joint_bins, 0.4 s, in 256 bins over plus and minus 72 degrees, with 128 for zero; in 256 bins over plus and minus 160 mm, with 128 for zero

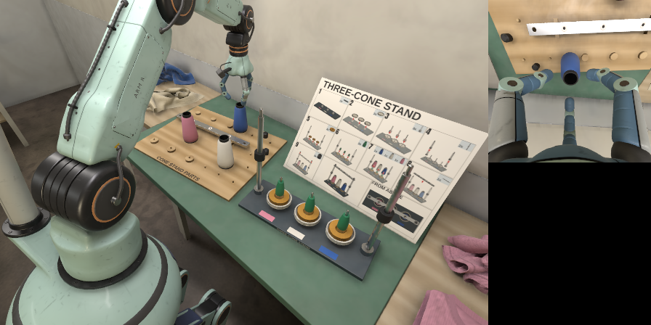R joints -9 32 74 -1 64 -46, 564 88 933, -1 1 -100, 57 82 0, 59, tips 0 -37 146, 33 19 147, -33 19 147. Torso joints 210. Base. Camera -157 -409 1397, 62 42 -66, 55 -84 -1

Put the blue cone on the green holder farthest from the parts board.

128 129 127 128 128 128 107 128 128 128 128 128 128 128 128 128 128 128 128 128
